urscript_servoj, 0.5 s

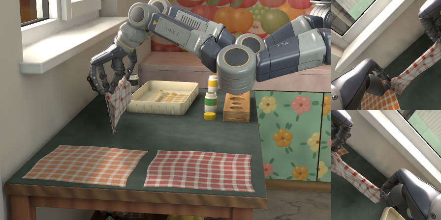R joints -27 77 43 48 -38 -75 -12, 719 -88 932, 1 0 -100, 100 10 1, 0, tips 16 33 123, 21 48 125, 4 46 125, -13 47 121, -28 49 110. L joints 11 80 -53 48 43 -73 19, 722 109 933, 1 0 -100, -99 14 -1, 5, tips 15 -35 123, 21 -48 125, 4 -63 124, -13 -49 122, -28 -51 109. Torso joints 478. Base. Camera 370 1571 1278, 12 -96 -26, -99 -13 0
servoj([-0.4641, 1.3383, 0.7494, 0.8381, -0.6663, -1.3095, -0.2043]) # right
rq_move(255) # right
set_thumb([0.016, 0.033, 0.123]) # right
set_index([0.021, 0.048, 0.125]) # right
set_middle([0.004, 0.046, 0.125]) # right
set_ring([-0.013, 0.047, 0.121]) # right
set_little([-0.028, 0.049, 0.110]) # right
servoj([0.1986, 1.3908, -0.9199, 0.8421, 0.7563, -1.2768, 0.3399]) # left
rq_move(241) # left
set_thumb([0.015, -0.035, 0.123]) # left
set_index([0.021, -0.048, 0.125]) # left
set_middle([0.004, -0.063, 0.124]) # left
set_ring([-0.013, -0.049, 0.122]) # left
set_little([-0.028, -0.051, 0.109]) # left
set_torso([0.478])
set_base([0.000, 0.000, 0.0000])

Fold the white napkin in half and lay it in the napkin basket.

servoj([-0.5721, 1.2982, 0.7414, 1.1034, -0.6855, -1.4715, -0.2479]) # right
set_thumb([0.016, 0.045, 0.120]) # right
set_index([0.020, 0.040, 0.122]) # right
set_middle([0.004, 0.043, 0.123]) # right
set_ring([-0.013, 0.048, 0.121]) # right
set_little([-0.028, 0.048, 0.110]) # right
servoj([0.2853, 1.3715, -0.9040, 1.0834, 0.7598, -1.4285, 0.3983]) # left
rq_move(255) # left
set_thumb([0.016, -0.045, 0.120]) # left
set_index([0.020, -0.039, 0.122]) # left
set_little([-0.028, -0.052, 0.109]) # left
